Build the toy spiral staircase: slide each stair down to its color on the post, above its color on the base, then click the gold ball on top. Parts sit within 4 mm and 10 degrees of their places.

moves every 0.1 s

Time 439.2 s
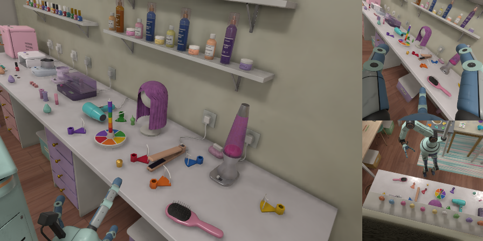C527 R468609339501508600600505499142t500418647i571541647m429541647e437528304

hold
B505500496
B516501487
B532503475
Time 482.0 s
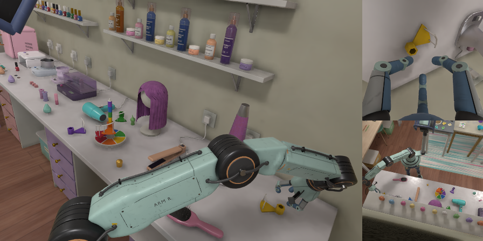C527 R621650404491587548484451586045t500469646i526516647m474516647e542581357

hold
hold
R500500500
R500502500i500499500
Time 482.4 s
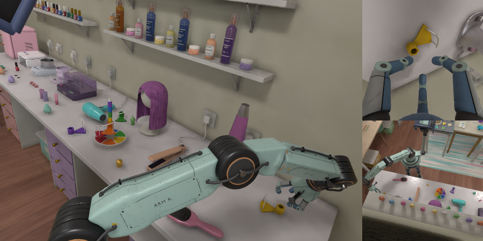C527 R621650404491588547484452586045t500469646i526516647m474516647e543582357

R500510500t500503499i495497498m505497498
R500519500t500502500i499499500m502499500
R500528499t500502500i496498499m504498499
R500532499t500501501i501500501m499500501
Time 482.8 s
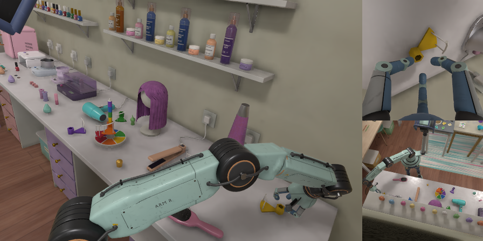C527 R621659404491588547484452586039t500471646i523514646m477514646e544584357

R500528500t500502499i497498499m503498499
R500521500t500503501i497498501m502498501
R500512500t500511500i491495500m509495500
R500505500t500510501i491495501m509495501
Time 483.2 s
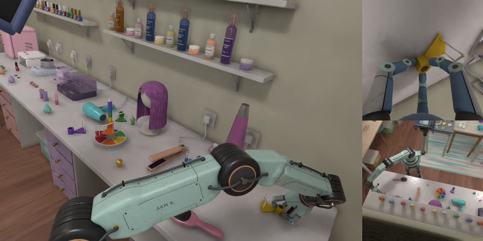C527 R621667404491588548484452586029t500478647i519511647m480511647e545588358

R500502500t500512500i490494500m510494500
Rt500501499i497498498m503498498
R500502500500500501500t500503497i492495495m508495495
Rt500505495i489492492m511492492
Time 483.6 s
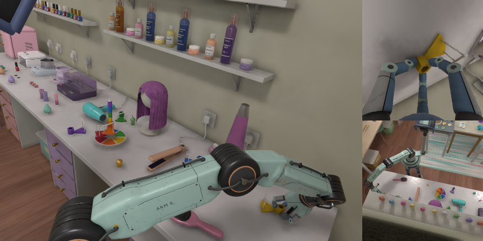C527 R621667404491587548484451586027t500479647i519511647m481511647e545588358

Ri489493494m511493494
Ri490494495m510495495
Ri490495496
Rt500507498
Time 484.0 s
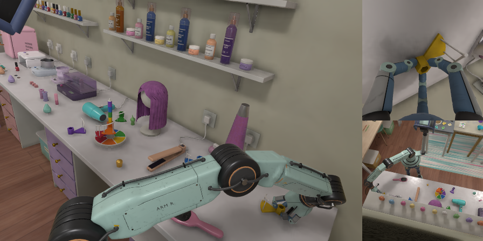C527 R621667404491587548484451586027t500479646i518510646m481511646e545588358

hold
R500499500501500500500
R500492500503500500500
R499482500504501500500
